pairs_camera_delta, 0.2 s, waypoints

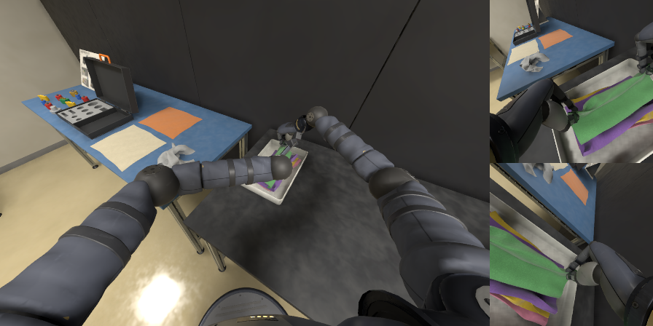R 183 -88 784, 7 60 79, -78 -46 42, 0, tips 10 41 125, 17 51 125, 6 45 63, -10 43 56, -22 42 51. L 70 33 676, 23 43 88, 76 48 -43, 0, tips 13 -30 123, 18 -44 123, 7 -45 63, -10 -43 56, -22 -42 51. Base. Head -8 46. Camera 582, 0 -70 -72

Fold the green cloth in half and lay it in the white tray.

R: position x=-10 y=+2 z=+11 rotation rx=-0.8 ry=+1.0 rz=-0.3 thumb thumb_x=+8 thumb_y=+27 thumb_z=-10 index index_x=+5 index_y=-24 index_z=-11 middle middle_x=+0 middle_y=+0 middle_z=+0 ring ring_x=+0 ring_y=+0 ring_z=+0 little little_x=+1 little_y=-1 little_z=+1 | L: position x=-10 y=+2 z=+11 rotation rx=-1.2 ry=+0.7 rz=-0.3 thumb thumb_x=+3 thumb_y=-19 thumb_z=-6 index index_x=+4 index_y=+17 index_z=-9 middle middle_x=+0 middle_y=+0 middle_z=+0 ring ring_x=+0 ring_y=+0 ring_z=+0 little little_x=+0 little_y=+0 little_z=+0 | head pan=+0.7 tilt=+0.0
